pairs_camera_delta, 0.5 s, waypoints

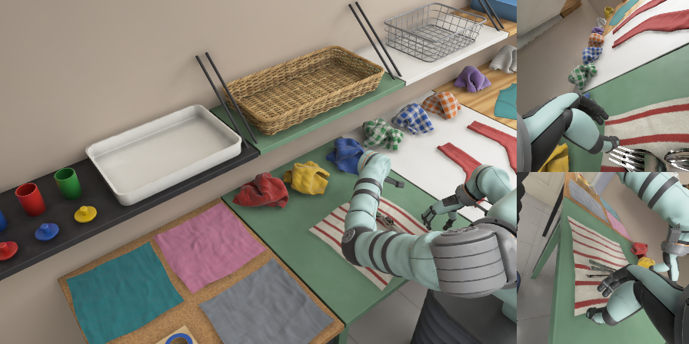R 518 158 1307, 3 76 65, -99 -6 12, 31, tips 13 18 105, 17 62 105, 3 61 105. L 366 58 1414, 5 76 65, -30 63 -71, 31, tips 13 -17 105, 18 -61 105, 4 -61 105. Base. Camera 1028, -4 -76 -65

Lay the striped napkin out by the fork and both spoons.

R: position x=-3 y=+14 z=+6 rotation rx=+0.2 ry=+1.9 rz=+0.9 thumb thumb_x=+0 thumb_y=+0 thumb_z=+0 index index_x=+0 index_y=+0 index_z=+0 middle middle_x=+0 middle_y=+0 middle_z=+0 | L: position x=-1 y=-3 z=+36 rotation rx=-0.5 ry=-6.0 rz=-4.5 grip=-1 thumb thumb_x=+0 thumb_y=+0 thumb_z=+0 index index_x=+0 index_y=+0 index_z=+0 middle middle_x=+0 middle_y=+0 middle_z=+0 | base forward=+0 left=+0 turn_left=+0.0
